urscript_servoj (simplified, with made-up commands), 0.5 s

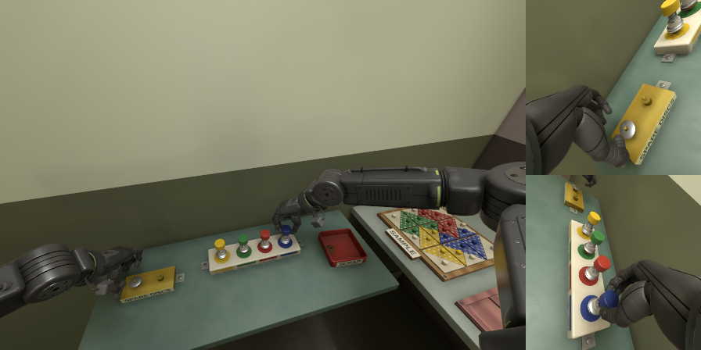R joints 103 58 -119 107 95 -35 -5, 517 -200 846, -1 -2 -100, 65 76 -2, 21, tips 13 22 104, 20 56 105, 6 56 105, -8 34 48, -18 34 44. L joints 83 65 -100 116 56 -46 42, 504 218 817, 0 0 -100, -92 40 0, 23, tips 13 -14 90, 14 -64 92, 5 -37 62, -8 -34 55, -18 -33 50. Torso joints 632. Base. Camera 138 -23 1320, 80 -22 -56, -27 -96 0
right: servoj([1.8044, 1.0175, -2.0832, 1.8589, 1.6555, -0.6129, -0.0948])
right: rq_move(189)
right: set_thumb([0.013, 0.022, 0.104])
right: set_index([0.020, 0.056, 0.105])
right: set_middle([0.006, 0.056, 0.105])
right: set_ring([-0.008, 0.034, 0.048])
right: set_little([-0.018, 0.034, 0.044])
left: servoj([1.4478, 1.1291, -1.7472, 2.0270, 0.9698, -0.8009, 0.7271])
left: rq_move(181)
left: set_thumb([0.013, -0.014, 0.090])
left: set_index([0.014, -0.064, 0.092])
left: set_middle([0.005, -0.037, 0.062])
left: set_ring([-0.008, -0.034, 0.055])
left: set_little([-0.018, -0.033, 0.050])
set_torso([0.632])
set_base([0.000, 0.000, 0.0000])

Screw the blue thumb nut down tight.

right: servoj([1.7157, 0.8832, -1.9756, 2.0690, 0.8355, -1.2593, 1.6571])
right: rq_move(237)
right: set_thumb([0.014, 0.036, 0.100])
right: set_index([0.019, 0.048, 0.104])
right: set_middle([0.005, 0.049, 0.102])
right: set_ring([-0.009, 0.035, 0.047])
right: set_little([-0.018, 0.034, 0.043])
left: servoj([1.4460, 1.1296, -1.7478, 2.0281, 0.9658, -0.7998, 0.7296])
left: rq_move(180)
left: set_thumb([0.013, -0.014, 0.091])
left: set_index([0.013, -0.064, 0.092])
set_base([0.000, 0.000, -0.0005])
